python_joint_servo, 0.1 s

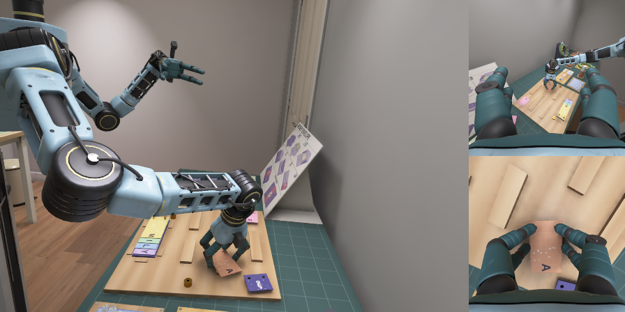R joints 16 53 -29 85 75 -76 8, 436 -328 32, 0 34 -94, 100 2 0, 26, tips 19 -23 129, 19 19 129, -19 32 131, -19 -35 131. L joints 31 23 -2 114 -80 83 -121, 451 76 453, 10 -98 -16, -99 -11 8, 112, tips 19 66 131, 19 -66 131, -19 -66 131, -19 66 131. Torso joints 784. Base. Camera 152 -887 481, 45 84 -29, 89 -45 7
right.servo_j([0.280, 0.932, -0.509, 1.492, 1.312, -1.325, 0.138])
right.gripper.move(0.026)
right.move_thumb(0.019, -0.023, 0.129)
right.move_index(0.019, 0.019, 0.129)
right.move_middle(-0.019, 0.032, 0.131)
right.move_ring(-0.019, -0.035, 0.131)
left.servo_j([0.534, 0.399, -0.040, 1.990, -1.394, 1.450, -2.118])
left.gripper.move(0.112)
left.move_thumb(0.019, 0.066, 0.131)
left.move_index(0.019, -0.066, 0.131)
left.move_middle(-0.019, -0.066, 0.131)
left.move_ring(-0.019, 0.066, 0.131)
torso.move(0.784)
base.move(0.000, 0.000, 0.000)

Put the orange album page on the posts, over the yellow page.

right.servo_j([0.271, 0.966, -0.490, 1.555, 1.329, -1.347, 0.185])
right.gripper.move(0.051)
right.move_thumb(0.019, -0.034, 0.131)
right.move_index(0.019, 0.034, 0.131)
right.move_middle(-0.019, 0.033, 0.131)
right.move_ring(-0.019, -0.033, 0.131)
left.servo_j([0.533, 0.399, -0.039, 1.992, -1.394, 1.450, -2.118])
